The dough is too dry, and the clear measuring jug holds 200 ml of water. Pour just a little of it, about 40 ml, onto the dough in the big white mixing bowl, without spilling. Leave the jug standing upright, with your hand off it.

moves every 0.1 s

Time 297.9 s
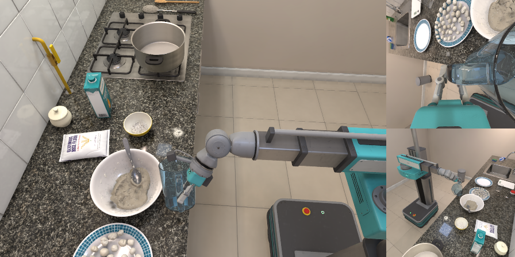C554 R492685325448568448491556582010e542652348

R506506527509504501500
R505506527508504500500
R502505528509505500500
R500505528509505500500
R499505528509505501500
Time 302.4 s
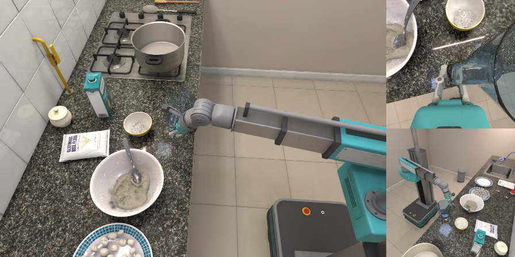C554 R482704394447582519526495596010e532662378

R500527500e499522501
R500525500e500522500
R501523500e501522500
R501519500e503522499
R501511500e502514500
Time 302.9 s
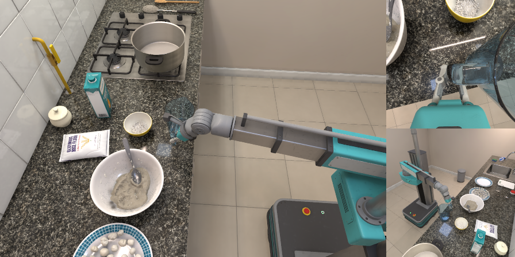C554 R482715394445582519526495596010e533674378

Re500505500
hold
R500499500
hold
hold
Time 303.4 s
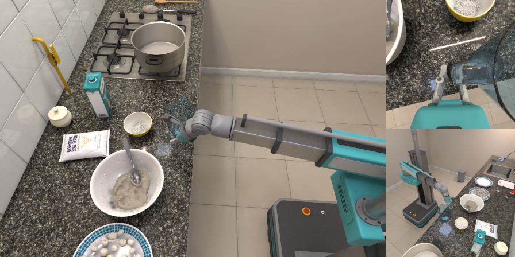C554 R482715394445582519526494596010e533675378

hold
hold
hold
hold
hold
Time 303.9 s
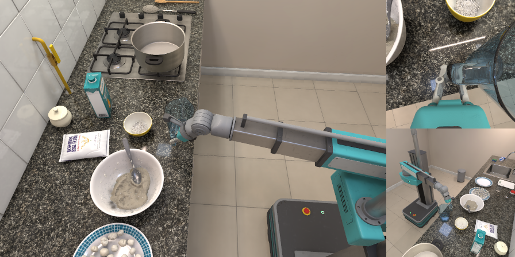C554 R482715394445582519526494596010e533675378

R500500500500500500518
hold
hold
hold
hold
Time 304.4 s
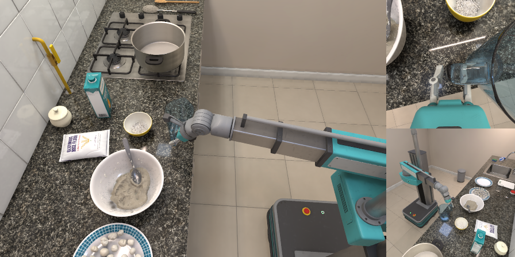C554 R482715394446582519526495596028e532675378

hold
R503500499
R507500498
R514500496
R523500494
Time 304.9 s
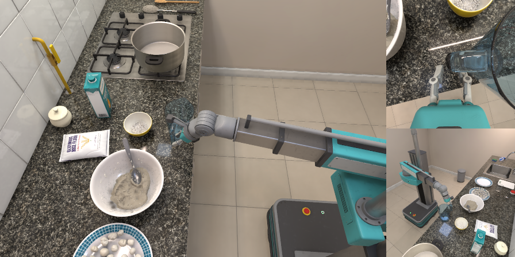C554 R486715393446582519526494596028e535675377

R529500492
R531500492
R531501492500500500540
R530501492500500500540
R526500493500500500540
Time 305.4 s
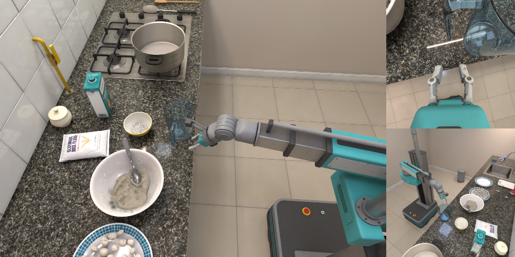C554 R503716389445581519526494596036e552676373

R517499495500500500538
R509500497
hold
hold
hold
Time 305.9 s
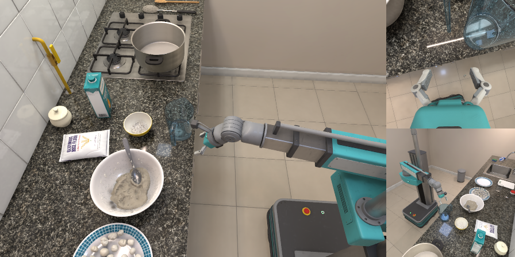C554 R506716388445581519526494596070e557676372

hold
hold
hold
hold
hold
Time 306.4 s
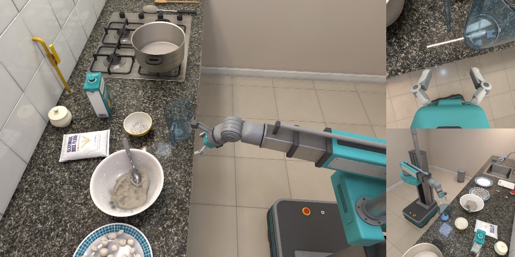C554 R506716388445581519526494596070e557676372

hold
hold
hold
hold
hold
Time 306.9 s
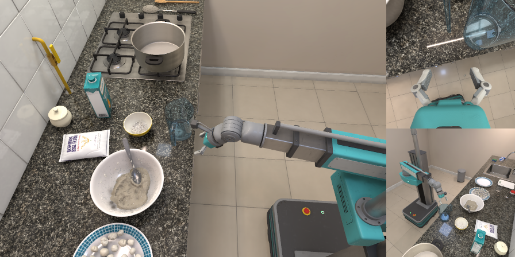C554 R506716388445581519526494596070e557676372

hold
hold
hold
hold
hold
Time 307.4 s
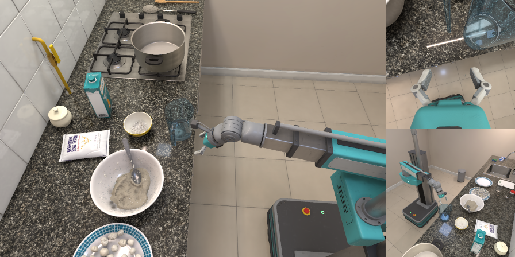C554 R506716388445581519526494596070e557676372

hold
hold
hold
hold
hold
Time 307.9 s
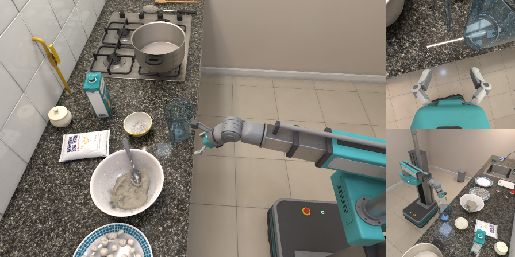C554 R506716388445581519526494596070e557676372

done
